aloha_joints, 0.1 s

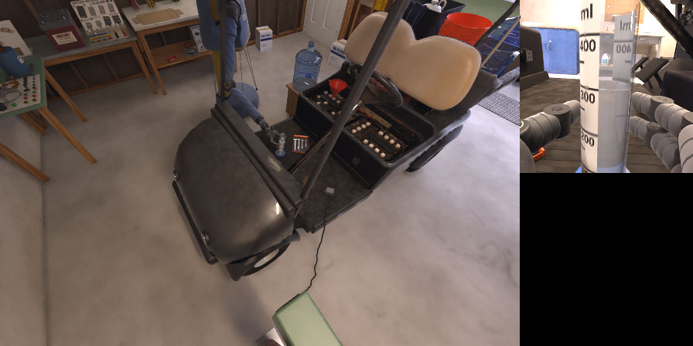R joints -1 35 4 54 36 4 138, 647 -1007 427, 66 -75 0, -75 -66 -1, 52, tips 0 -39 176, 15 35 178, -15 36 178. Torso joints 515. Base. Camera 685 -2346 1822, -10 58 -81, 99 16 0
[-0.024, 0.609, 0.067, 0.950, 0.621, 0.073, 2.402, 0.34, 0.000, -0.039, 0.176, 0.015, 0.035, 0.178, -0.015, 0.036, 0.178, 0.515, 0.000, 0.000, 0.000]

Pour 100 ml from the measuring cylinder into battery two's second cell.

[-0.025, 0.610, 0.067, 0.953, 0.619, 0.071, 2.402, 0.23, 0.000, -0.012, 0.168, 0.015, 0.012, 0.172, -0.015, 0.012, 0.172, 0.515, 0.000, 0.000, 0.000]
